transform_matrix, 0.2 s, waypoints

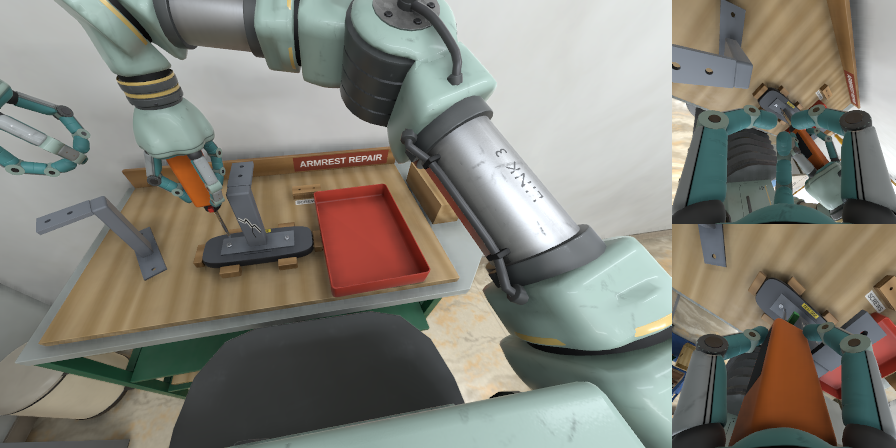R 444 167 1050, 0 1 -100, 19 -98 -1, 42, tips 0 -28 145, 28 16 146, -23 13 146. L 482 341 1106, 20 -43 -88, 96 -10 27, 18, tips 0 17 132, 15 -9 133, -15 -8 133. Base. Head -8 48. Camera 104 -8 1317, 66 -10 -75, -15 -99 0
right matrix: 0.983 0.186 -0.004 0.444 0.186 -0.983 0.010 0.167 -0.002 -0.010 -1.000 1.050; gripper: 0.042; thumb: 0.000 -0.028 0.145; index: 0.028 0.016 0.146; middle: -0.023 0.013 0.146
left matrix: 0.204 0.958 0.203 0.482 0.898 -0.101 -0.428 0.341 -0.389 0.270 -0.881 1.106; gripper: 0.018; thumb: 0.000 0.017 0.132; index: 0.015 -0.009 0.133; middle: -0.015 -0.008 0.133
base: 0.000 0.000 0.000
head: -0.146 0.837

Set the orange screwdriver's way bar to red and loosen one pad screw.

right matrix: 0.984 0.179 -0.002 0.439 0.179 -0.984 0.012 0.175 0.000 -0.013 -1.000 1.038; gripper: 0.027; thumb: 0.001 -0.001 0.131; index: -0.013 -0.004 0.120; middle: 0.016 -0.003 0.119
left matrix: 0.204 0.958 0.203 0.481 0.898 -0.101 -0.428 0.341 -0.389 0.270 -0.881 1.107; gripper: 0.019; index: 0.015 -0.009 0.132; middle: -0.015 -0.009 0.132
base: 0.000 0.000 -0.001
head: -0.148 0.833
